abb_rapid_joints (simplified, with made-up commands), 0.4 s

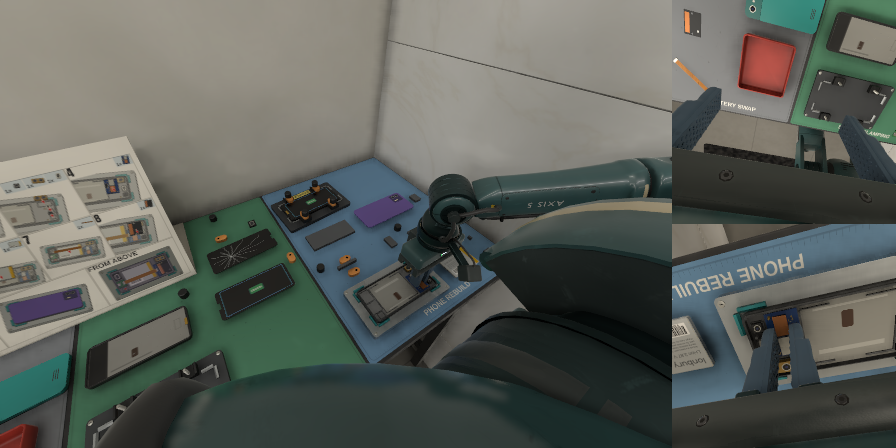R joints 71 94 -93 139 -106 74 46, 257 -345 31, 0 0 -100, 0 100 0, 11. L joints 106 72 -78 116 -72 112 -132, 356 326 273, 0 0 -100, 0 -100 0, 110. Torso joints 404. Base. Head -32 45. Camera 98 -43 483, 60 -37 -71, -53 -85 0
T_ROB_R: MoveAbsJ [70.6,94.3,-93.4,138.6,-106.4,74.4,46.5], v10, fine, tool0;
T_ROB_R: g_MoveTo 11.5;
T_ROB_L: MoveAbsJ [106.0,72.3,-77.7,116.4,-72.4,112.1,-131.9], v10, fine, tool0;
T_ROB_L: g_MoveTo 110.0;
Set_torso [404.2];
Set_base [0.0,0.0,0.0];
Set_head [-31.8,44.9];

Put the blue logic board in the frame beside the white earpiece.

T_ROB_R: MoveAbsJ [70.5,94.7,-93.4,138.6,-106.3,73.7,46.0], v10, fine, tool0;
T_ROB_R: g_MoveTo 26.5;
Set_head [-31.6,44.9];
